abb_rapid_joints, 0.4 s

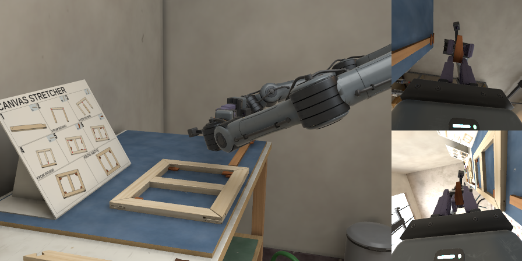R joints 58 22 -72 53 -20 49 -42, 660 9 164, 17 99 0, 0 0 -100, 32. L joints 63 33 -93 67 10 47 -20, 627 25 161, 17 -98 0, 0 0 100, 19. Torso joints 459. Base. Camera 182 1302 460, 39 -89 -24, -91 -40 1
T_ROB_R: MoveAbsJ [58.5,22.4,-71.5,53.4,-19.9,49.4,-42.0], vmax, fine, tool0;
T_ROB_R: g_MoveTo 32.2;
T_ROB_L: MoveAbsJ [63.4,33.2,-92.5,67.1,9.6,46.7,-20.3], vmax, fine, tool0;
T_ROB_L: g_MoveTo 19.3;
Set_torso [459.0];
Set_base [0.0,0.0,0.0];

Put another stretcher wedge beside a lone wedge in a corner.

T_ROB_R: MoveAbsJ [59.5,32.4,-72.9,64.0,-22.9,44.0,-42.8], vmax, fine, tool0;
T_ROB_L: MoveAbsJ [67.4,39.8,-96.9,70.4,6.9,48.1,-24.2], vmax, fine, tool0;
T_ROB_L: g_MoveTo 14.5;
